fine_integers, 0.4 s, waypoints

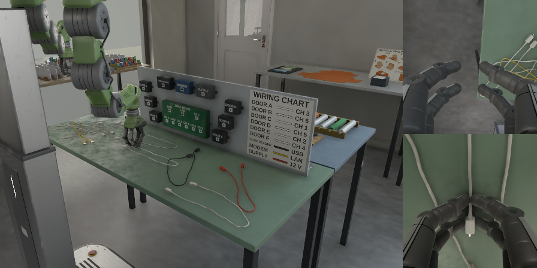R 399 32 16, 0 0 -100, -100 -2 0, 0, tips 18 -6 148, 18 8 148, -18 15 146, -18 -15 146. L 456 687 269, 0 0 -100, 0 -100 0, 23, tips 18 20 146, 18 -20 146, -18 -20 146, -18 20 146. Base. Camera -519 -1181 665, 71 60 -37, 65 -76 0
39935,3159,1595,22470,-21950,-18,0,1840,-626,14782,1842,846,14783,-1842,1450,14639,-1842,-1494,14643,45556,68666,26896,31396,-1,-29,2341,1842,1971,14642,1842,-1970,14635,-1842,-1970,14635,-1842,1971,14634,0,0,0

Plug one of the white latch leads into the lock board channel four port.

39861,3097,1318,22464,-21937,-59,0,1838,2544,12630,1842,-3397,11540,-1842,-2631,11956,-1842,2581,11972,45590,68639,26868,31389,-1,-47,2351,1842,1978,14724,1842,-2046,14687,-1842,-2046,14687,-1842,2047,14686,14,9,1
